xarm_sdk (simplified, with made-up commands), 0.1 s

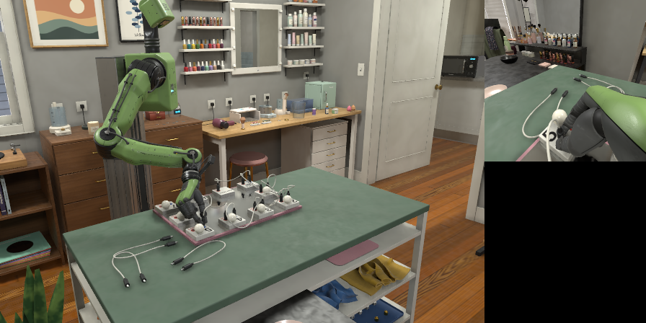R 373 -566 889, 50 -27 -82, -44 -90 3, 0, tips 15 37 125, 17 58 126, 6 45 62, -10 43 56. Base. Camera 658 -1635 1415, -14 95 -29, 99 14 -2
arm.set_servo_cartesian([373.1, -566.4, 889.0, 177.8, -34.8, -24.8])
arm.set_gripper_position(0)
arm.move_thumb(14.6, 36.7, 124.9)
arm.move_index(16.9, 57.5, 126.2)
arm.move_middle(6.5, 45.4, 62.5)
arm.move_ring(-10.2, 42.7, 56.0)
base.move(0.0, 0.0, 0.0)

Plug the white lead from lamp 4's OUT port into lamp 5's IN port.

arm.set_servo_cartesian([371.9, -568.2, 884.2, 177.8, -34.8, -23.9])
arm.move_thumb(17.6, 54.7, 118.9)
arm.move_index(18.9, 40.1, 119.8)
arm.move_middle(6.5, 45.4, 62.4)
arm.move_ring(-10.2, 42.8, 55.9)
base.move(-0.1, 0.0, 0.0)
